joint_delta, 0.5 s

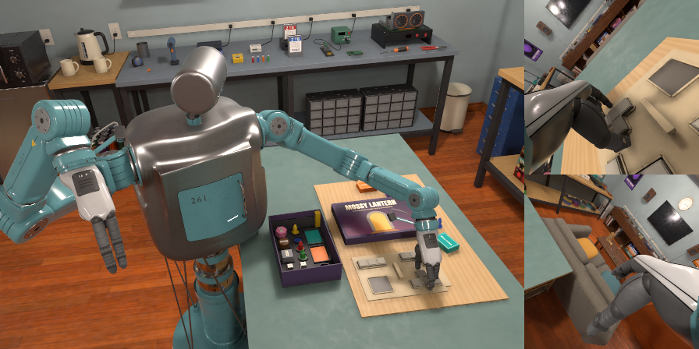R joints 114 45 -50 92 76 -115 38, 489 -287 474, 0 0 -100, 100 0 0, 96, tips 15 -12 123, 21 106 124, 4 106 125. L joints 29 51 -8 78 67 -63 -27, 535 468 27, 2 1 -100, -94 35 -2, 44, tips 15 -6 124, 15 -87 125, 6 -43 74. Torso joints 308. Base. Camera 1099 -266 958, -76 34 -56, 44 89 -6

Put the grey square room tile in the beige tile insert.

R500500500501500499501500 L456565560592520459599501t500499500i500500500m500500500 B500500500
